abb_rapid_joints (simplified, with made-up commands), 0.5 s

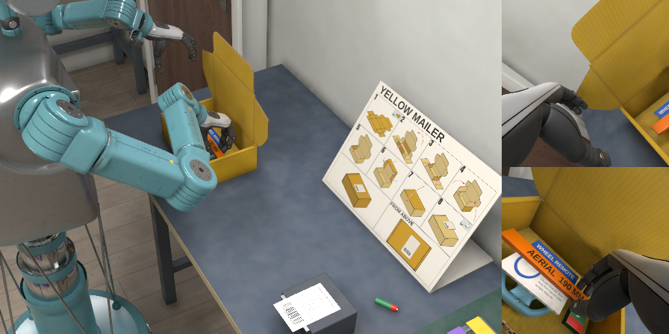R joints 55 16 -76 98 14 -87 74, 486 -22 55, 1 -3 -100, 100 0 1, 17, tips 16 27 125, 21 59 126, 4 59 125. L joints 45 49 -43 129 29 -85 57, 485 210 186, 13 -5 -99, -99 0 -13, 81, tips 15 1 124, 22 -95 126, 4 -95 125. Torso joints 330. Base. Camera -108 -1278 1214, 36 66 -66, 87 -48 0
T_ROB_R: MoveAbsJ [54.9,15.6,-75.8,98.2,14.2,-87.3,73.9], v10, fine, tool0;
T_ROB_R: g_MoveTo 17.5;
T_ROB_R: Set_thumb [15.6,26.7,124.5];
T_ROB_R: Set_index [21.4,59.1,125.7];
T_ROB_R: Set_middle [4.0,59.2,125.2];
T_ROB_L: MoveAbsJ [44.5,48.9,-43.4,128.7,29.1,-84.9,57.2], v10, fine, tool0;
T_ROB_L: g_MoveTo 80.9;
T_ROB_L: Set_thumb [15.4,1.1,124.0];
T_ROB_L: Set_index [21.6,-95.0,125.7];
T_ROB_L: Set_middle [4.0,-94.6,125.2];
Set_torso [330.3];
Set_base [0.0,0.0,0.0];

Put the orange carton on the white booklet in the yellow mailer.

T_ROB_R: MoveAbsJ [58.8,17.7,-72.4,107.9,19.7,-96.1,72.9], v150, fine, tool0;
T_ROB_R: g_MoveTo 44.0;
T_ROB_R: Set_thumb [15.5,13.9,124.5];
T_ROB_R: Set_index [21.4,77.3,125.6];
T_ROB_R: Set_middle [4.0,75.9,125.1];
T_ROB_L: MoveAbsJ [59.3,39.7,-43.5,110.3,31.2,-84.3,45.9], v300, fine, tool0;
T_ROB_L: g_MoveTo 82.5;
T_ROB_L: Set_thumb [15.6,2.1,124.0];
T_ROB_L: Set_index [21.5,-95.6,125.6];
T_ROB_L: Set_middle [4.1,-95.4,125.2];
Set_base [0.0,-0.2,0.0];
